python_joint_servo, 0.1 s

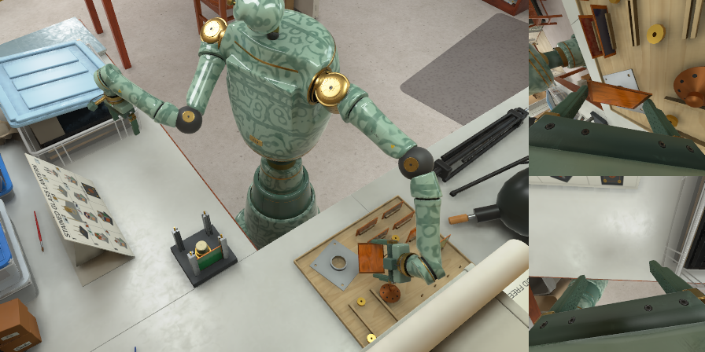R joints 63 -22 59 110 47 155 39, 408 -397 1041, 0 0 -100, 0 -100 0, 110. L joints 58 81 -108 53 -59 102 55, 224 564 891, -11 -70 -70, 59 52 -61, 97. Torso joints 398. Base. Camera 958 755 2142, -48 -42 -77, -64 77 -2
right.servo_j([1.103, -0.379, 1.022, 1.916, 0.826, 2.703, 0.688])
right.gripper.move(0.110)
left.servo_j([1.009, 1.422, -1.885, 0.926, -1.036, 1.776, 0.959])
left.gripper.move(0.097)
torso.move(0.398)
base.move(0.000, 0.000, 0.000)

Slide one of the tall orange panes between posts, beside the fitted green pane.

left.servo_j([1.002, 1.422, -1.896, 0.913, -1.042, 1.808, 1.086])
left.gripper.move(0.087)
